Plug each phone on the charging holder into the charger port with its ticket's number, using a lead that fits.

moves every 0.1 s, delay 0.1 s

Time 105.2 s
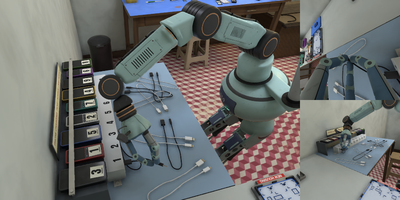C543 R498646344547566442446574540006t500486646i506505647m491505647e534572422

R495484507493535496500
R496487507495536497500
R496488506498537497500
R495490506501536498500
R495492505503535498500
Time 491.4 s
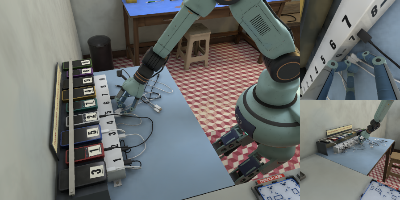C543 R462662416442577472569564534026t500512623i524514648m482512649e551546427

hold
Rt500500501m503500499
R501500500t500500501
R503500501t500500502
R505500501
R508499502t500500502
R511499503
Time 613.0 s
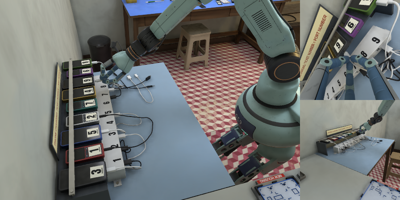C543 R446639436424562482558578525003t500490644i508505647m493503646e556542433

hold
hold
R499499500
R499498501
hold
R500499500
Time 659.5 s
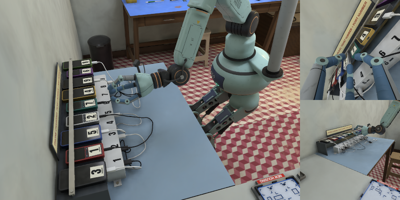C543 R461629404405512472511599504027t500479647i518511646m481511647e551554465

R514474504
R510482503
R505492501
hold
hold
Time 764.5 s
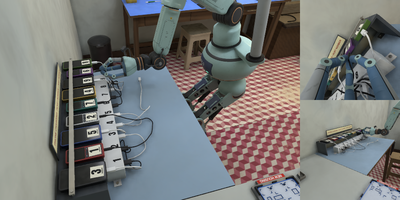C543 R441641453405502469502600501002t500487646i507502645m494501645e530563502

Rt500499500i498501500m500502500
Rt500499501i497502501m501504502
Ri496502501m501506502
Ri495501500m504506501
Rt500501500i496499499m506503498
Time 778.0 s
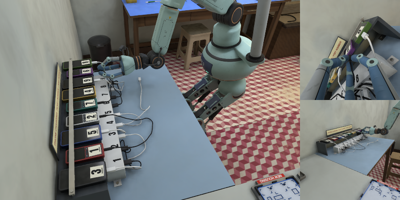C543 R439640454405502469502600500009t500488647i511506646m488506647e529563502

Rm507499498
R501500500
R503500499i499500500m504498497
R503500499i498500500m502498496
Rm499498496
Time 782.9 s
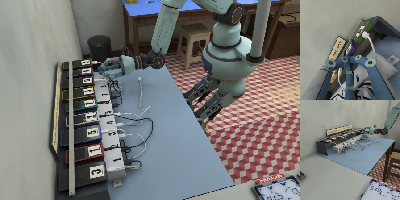C543 R440640454405502469502600500000t500494647i506504644m491504646e529563502

Rt500500498i493495496
Rt500501496i489493494
Rt500503495i484492491
R498499500t500506496i483492490
Rt500509497i481493489
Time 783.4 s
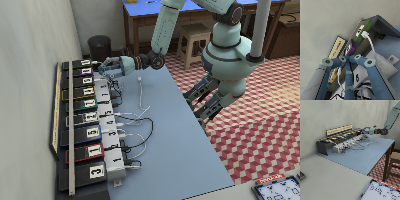C543 R439640454405502469502600500001t500491645i506502645m491502645e529563502

hold
hold
R497499499i494499496
R496499499i492498494
R494499499i489497492
R493500499i485495490m513495493
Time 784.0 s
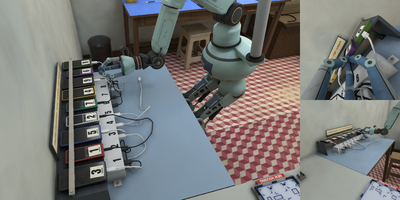C543 R439640454405502469502600500000t500493645i507503645m491503646e529563502

R493500499i481493487
Ri481493488
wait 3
R492500499
R490499499
R489499499
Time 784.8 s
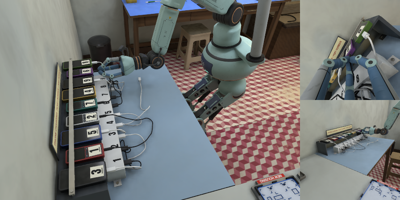C543 R439640454405502469502600501000t500493645i506503644m491503646e529563502

R487499499
R485500498
R485500498i496497499
Ri494495498
Ri491493497
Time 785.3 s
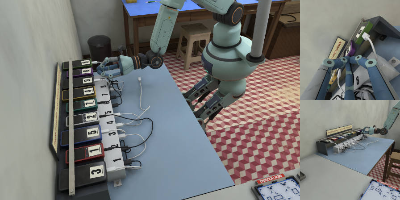C543 R438640454405502469502600501000t500494645i505504643m490503645e528564503

R489500498i489492497
R491500498i489492497
R492500498i487491495
R493499498
R494499498
R495499498
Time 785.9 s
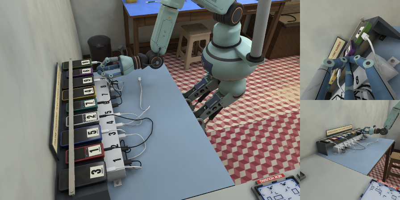C543 R438640454405502469502600501000t500493645i505502646m489502646e529563503

R497499498
R498499498
R498499498i498500496
Ri500503497
Ri501505497
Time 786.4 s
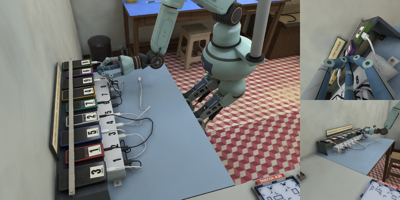C543 R438640454405502469502600500000t500493646i505502646m490502646e529563502

Ri495502495
Ri489498493m512494493
Ri484493491m512493493
hold
hold
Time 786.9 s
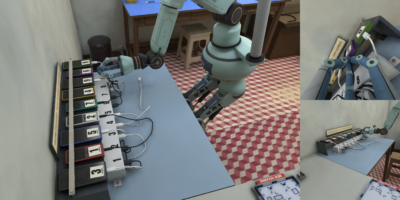C543 R438640453405502469502600500000t500494645i507505644m491503646e529563502

R501500501i492494498
R502500501i489491497
R502500501i489491496
Ri485490492
Ri482490486m514495492
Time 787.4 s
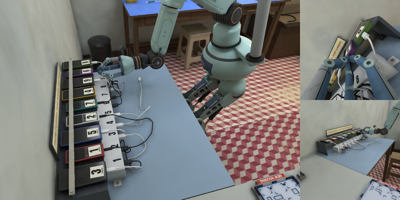C543 R439640454405502469502600500000t500493645i506502647m490502647e529563502

Ri483491487
hold
hold
Rt500485501i514511501m492509500
Rt500482501i517514501m490511500
Rt500482501i518515501m489512499
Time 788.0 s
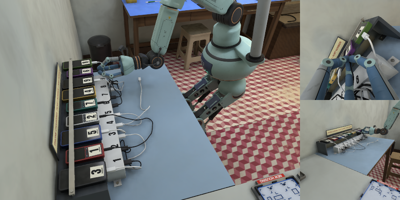C543 R439640454405502469502600500008t500487646i509504645m488505646e529563502

Rt500495500i508506501m491509500
Rt500502500i500499501m494506500
hold
Ri497497500
Rm500501501
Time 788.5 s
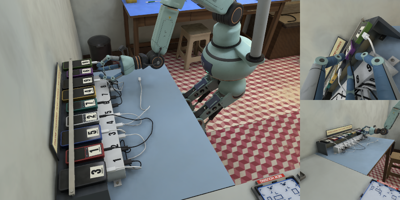C543 R439640454405502469502600500031t500479646i519511647m477515646e529563502

Rm501499501
Rm502499501
Rm503498500
Rm504498500
Rm504497500
R500499500
R501499500m503498500
R502499501
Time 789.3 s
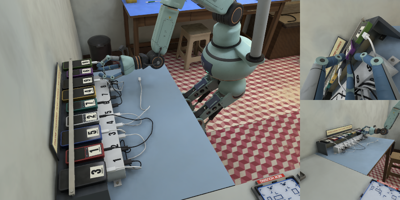C543 R439640454405502469502600500027t500479646i519511647m481511647e529563502

R503496501
R505492502
R508487502
R512481503m499500500
R517477505
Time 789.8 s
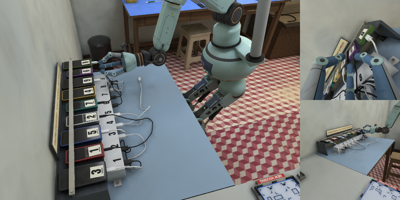C543 R442635455405502469502600500026t500479646i518511647m483510647e531559503

R521474506
R528475506
R534479505
R530486504
R515494502
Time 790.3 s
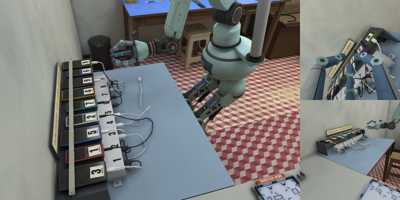C543 R457623458405502469502600500026t500479646i518510647m482510647e541546508

hold
hold
hold
hold
R504500501500509496500t500494500i505503500m494503500
R509501503499519490500t500485500i513508500m487508500
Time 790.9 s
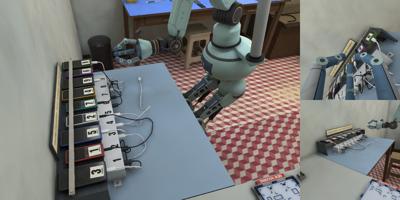C543 R459622458405502469502600500026t500479646i518510647m482510647e543544509

R514504503497526485500i512507500
R515507504494528481500
R514508504490528478500
R513509504487527477500
R512510503485525477500
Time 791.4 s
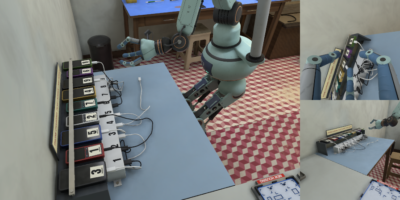C543 R464626462405529511528595485055t500464646i531518647m470518647e552541504

R511511504483523477500
R510512505481521477500
R510513505480521477500
R509515506479521478500
R509518506478520478500
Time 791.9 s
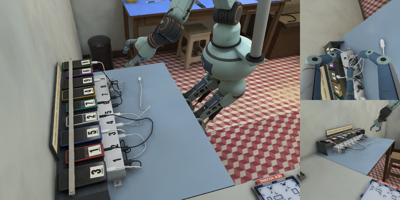C543 R471633465436572528549566443056t500464646i531518647m469518647e552540507

R509520507478520478500
R509523507478520478500
R509529507478521479500
R509533507479521480500
R508536507483520482500
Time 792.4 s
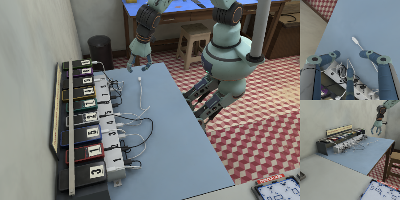C543 R477646468479597509537517409056t500464646i531518647m469518647e545541513

R506535505487517485500
R504523503492510491500
R502508501
hold
R501500500
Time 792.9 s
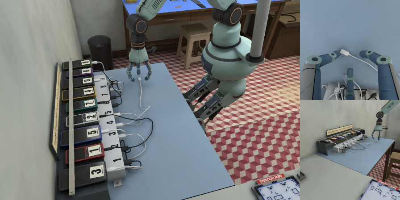C543 R480660470501600492515492401056t500464646i531518647m469518647e537546515

Rt500502500i494496500m507496500
Ri496497501m504497501
Rt500502500i495497501m504497501
Ri495498501m504497501
Ri495498501m505497501
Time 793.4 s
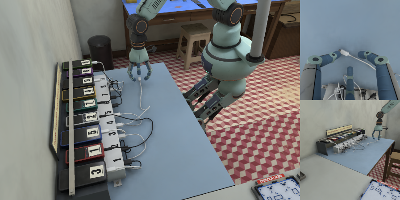C543 R480660470501600492515492401048t500466646i527515647m473516648e537546515

Ri495498501m505497501
Ri495497500m506497500
Ri494496500m507496499
Ri493496499m508496498
Ri493496499m507496498
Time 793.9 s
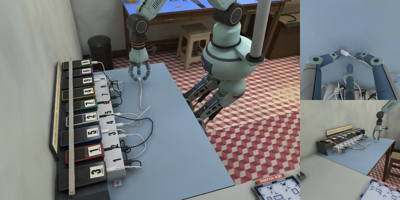C543 R480660470501600492515492401037t500466646i520512648m481511649e537546515

Ri494496498
hold
hold
R500505501502500500500
R500510502503501500500
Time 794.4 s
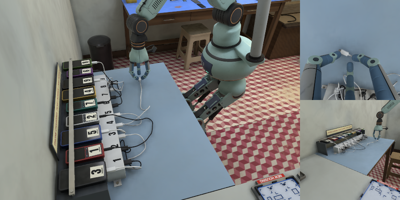C543 R480660470501600492515492401026t500466646i512507646m487507647e537546515

R500510502
R501508501501500500500
R501506501
R500505500
hold
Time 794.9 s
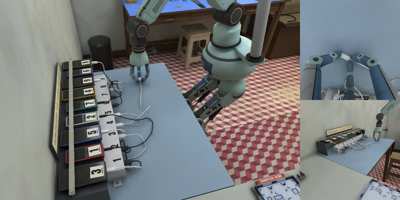C543 R481664471501600495515495401025t500466646i512507646m488507647e536548513

Rt500501500
hold
Rt500502501
Ri497498500m502499500
Ri495497499m506497499
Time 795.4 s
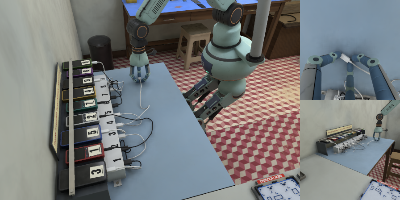C543 R481665471501600495515495401025t500466646i512507646m488507647e535548513

Rt500501500i494497499m506497499
Rt500501499m505497499
Rt500500499i495497499m506496498
Rt500500498i493497498m507495497
Ri492497497
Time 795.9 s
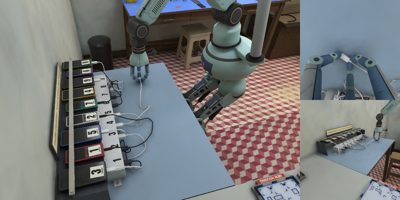C543 R481665471501600496515496401019t500466647i508504647m491505647e535548513

Ri490497496m509495496
Rt500503499i489497494m510495494
Rt500505500i490498494m511496494
hold
hold
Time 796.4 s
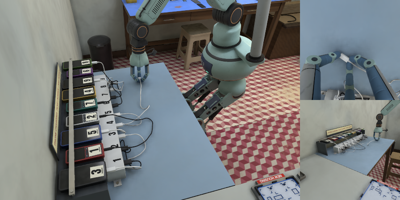C543 R481665471501600495515495401017t500465646i506503646m492503647e535548513

Rt500501501i499501499m504500498
Rt500500501i500501500m501500499
R500499499504500500500t500507498i491496495m510495494
R501497497510500501500t500514495i483491489m518490488
R501495496514500502500t500518493i478488484m522488484
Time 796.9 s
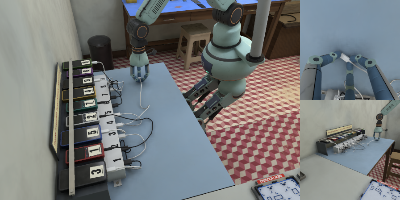C543 R481664471501600498515498401018t500466647i507503646m492504646e535548513

R501494495517500502500t500513495i482491487m518491487
R500495495518500502500t500506499i485495492m515495492
R500497496519500503500t500505499i484496491m516495491
R500497496519500503500t500506498i482495490m518494490
R500497496519500502500t500508497i480494488m520493488
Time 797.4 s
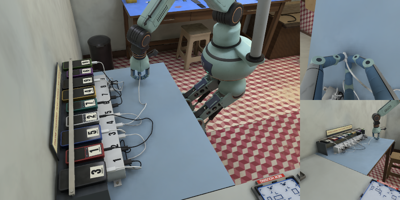C543 R481662470496596528514529405007t500477644i505498644m495498645e536555503

R501499496519499502500t500509497i479493487m521493487
R501500497518499502500t500510496i478493485m522492485
R500500497517500503500t500510496i477492485m523492485
R500500497515500503500t500510496
R501500498510500501500
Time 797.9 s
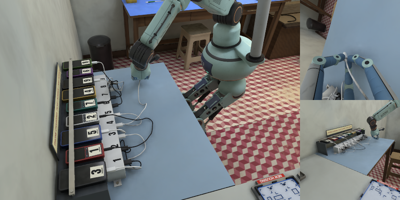C543 R481660469491581558512559420006t500478644i505497645m495498645e535568490

Rt500511496m524492484
R500500501501500500500i476492484
hold
Rt500511495m524491483
Rt500512495
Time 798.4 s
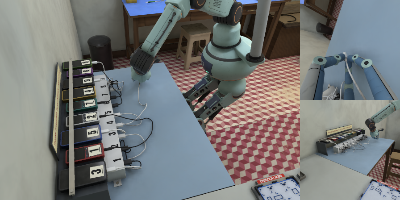C543 R481660468491575565511566426006t500478644i505497646m495498646e535572487

hold
hold
Rm525491483
R499501500i475491483
hold
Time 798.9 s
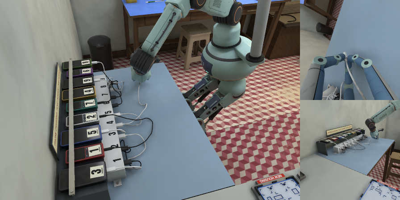C543 R481660468491575565511566426006t500478645i505497646m495497646e535572487

R499500501
hold
hold
Rt500506502
hold
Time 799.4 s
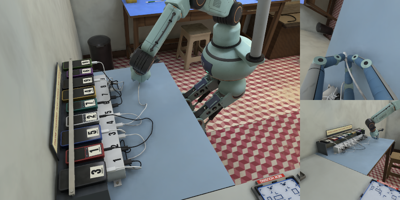C543 R481660469491575565511566426006t500478645i505497646m495497647e535572487

hold
Rt500507499
Rt500507499
hold
Rt500506500
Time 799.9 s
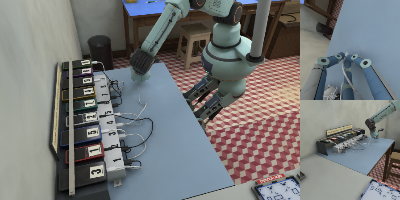C543 R481660469491575565511566426009t500476650i505495646m495496646e535572487

hold
Rt500506500
hold
Rt500506500
hold
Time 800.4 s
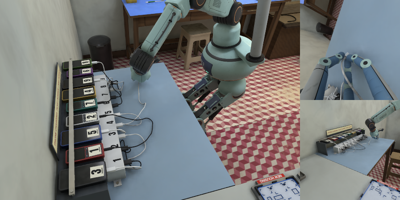C543 R481660469491575565511566426009t500476652i505495646m495496646e535572487

Rt500513497
Rt500519493
Rt500519493
Rt500519493
Rt500519492
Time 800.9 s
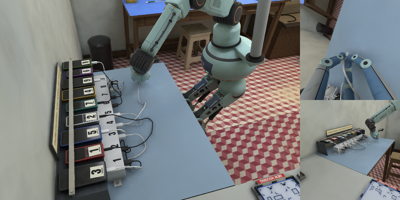C543 R481660469491575565511566426006t500479652i505496647m495497647e535572487

Rt500520491
hold
Rt500520491
Rm525490482
hold
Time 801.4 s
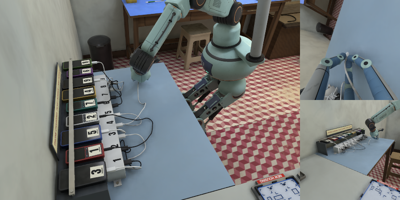C543 R481660469491575565511566426004t500480651i505498647m495498647e535572487

hold
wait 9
Rt500517493i489499495m511498495
Rt500524488i481494488m519494488
Rt500529484i475490481m525489481
hold
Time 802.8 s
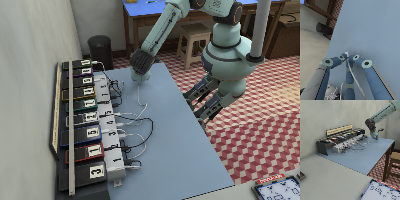C543 R481660469491575565511566426002t500484649i506502648m495502648e535572487

Rt500525487
Rt500524487
Ri475486481
hold
R501500499500499500500
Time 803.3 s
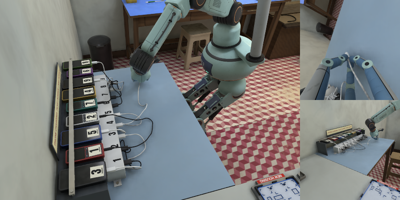C543 R481660469491575565511566426000t500486649i505503648m497503648e535572487

R502497497502493500500
R503494495504487501500
R505493494504484501500
R505493494504484501500
R505493494504484502500
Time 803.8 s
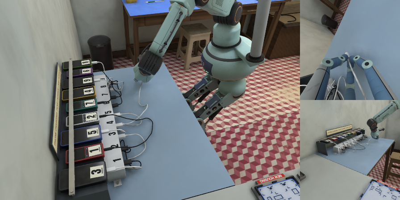C543 R482657466477572566524570432000t500486649i505503648m496503648e538569486

R504494494504484502500
R504493494504483502500
R504494494504484503500
R505495494504484503500
R505496494504484503500
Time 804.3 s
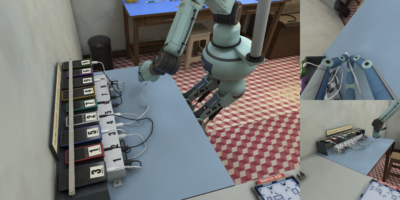C543 R483654463455565561539576448001t500486649i505502648m496503648e545562486

R504496493503484503500
R503496493503484503500
R503496492503484503500
R503496492503484503500
R503496492502484503500
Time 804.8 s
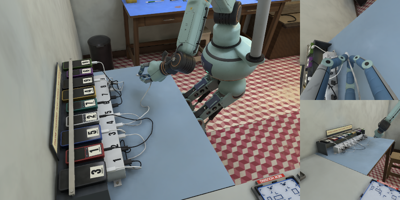C543 R485652459434559548548581466001t500486649i505502648m496503648e551556487

R502496492502483504500
R501496491502483504500
R501496490501484504500
R501496489501484504500
R501495489501484504500
